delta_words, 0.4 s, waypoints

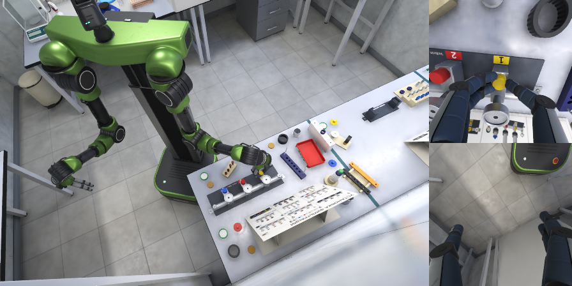R -847 1110 389, 0 100 0, 100 0 -7, 126, tips 0 -75 146, 12 74 147, -12 74 147. L 124 1153 448, 1 100 -9, 91 3 41, 13, tips 0 15 144, 12 -14 146, -12 -15 146. Base. Camera 1218, -9 87 48, 99 10 0

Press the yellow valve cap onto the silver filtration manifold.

R right 0t500500500i500500500m500500500 L left 1 down 12 tipaway 0 close 13t500469482i500527487m500528486 B500500500
